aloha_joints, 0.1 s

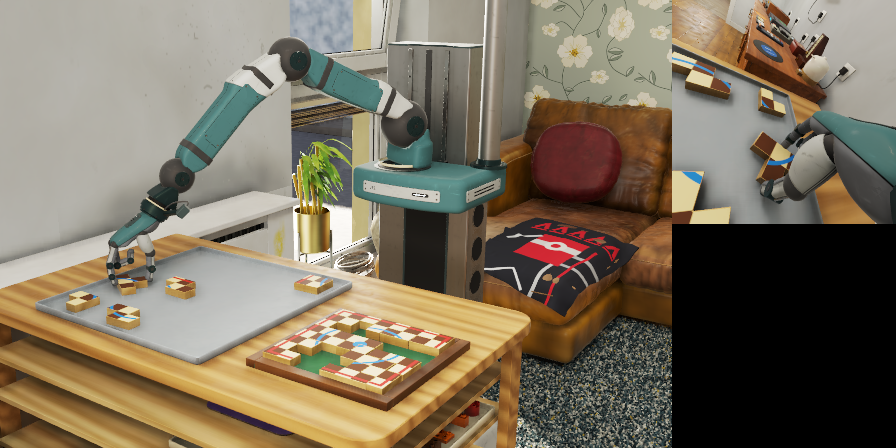R joints 27 55 82 5 7, 680 -292 27, 5 6 -100, 84 -54 1, 37, tips 15 11 125, 16 81 126, 7 44 66. Torso joints 561. Base. Camera 1786 1024 610, -79 -56 -27, -58 82 0
[0.469, 0.963, 1.433, 0.091, 0.130, 0.38, 0.015, 0.011, 0.125, 0.016, 0.081, 0.126, 0.007, 0.044, 0.066, 0.561, 0.000, 0.000, 0.000]

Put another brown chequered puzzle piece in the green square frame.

[0.482, 0.955, 1.490, 0.001, 0.402, 0.23, 0.016, 0.018, 0.124, 0.015, 0.075, 0.125, 0.007, 0.044, 0.065, 0.561, 0.000, 0.000, 0.000]
